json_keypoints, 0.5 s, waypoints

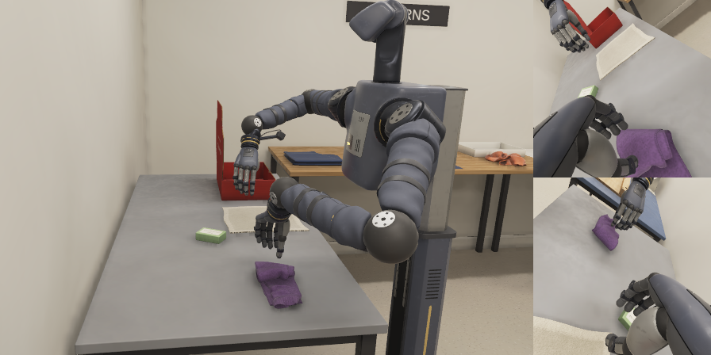R 367 -280 153, 0 0 -100, 26 97 0, 40, tips 15 19 124, 21 74 125, 4 75 126, -13 75 121, -28 76 110. L 346 76 93, 0 -6 -100, -5 100 -6, 38, tips 15 -20 124, 21 -73 125, 4 -73 125, -12 -74 121, -28 -75 109. Base. Camera 581 1211 586, -17 -95 -25, -99 17 3
{"right": {"points": [366.5, -279.6, 272.9, 358.7, -308.7, 152.9, 374.4, -250.4, 152.9], "thumb": [15.3, 19.0, 124.3], "index": [21.2, 74.1, 125.3], "middle": [3.7, 74.7, 125.5], "ring": [-12.6, 74.7, 121.3], "little": [-27.9, 76.4, 109.5]}, "left": {"points": [345.4, 83.8, 212.3, 344.1, 105.0, 90.7, 347.1, 47.2, 94.4], "thumb": [14.9, -20.3, 124.4], "index": [20.9, -73.2, 125.1], "middle": [3.9, -73.3, 125.5], "ring": [-12.3, -73.7, 121.3], "little": [-27.7, -75.3, 109.2]}, "base": [0.0, 0.0, 0.000]}

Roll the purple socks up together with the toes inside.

{"right": {"points": [366.0, -279.9, 272.6, 358.2, -308.9, 152.5, 373.9, -250.5, 152.6], "thumb": [15.4, 18.9, 124.3], "index": [21.5, 74.1, 125.3], "ring": [-12.5, 74.6, 121.3], "little": [-27.7, 76.0, 109.3]}, "left": {"points": [348.3, 47.9, 209.0, 345.7, 86.8, 91.8, 348.8, 28.9, 87.0], "thumb": [14.7, -20.9, 124.5], "index": [21.4, -73.8, 125.0], "middle": [4.0, -73.2, 124.7], "little": [-28.3, -76.4, 109.8]}, "base": [-0.1, 0.0, -0.001]}
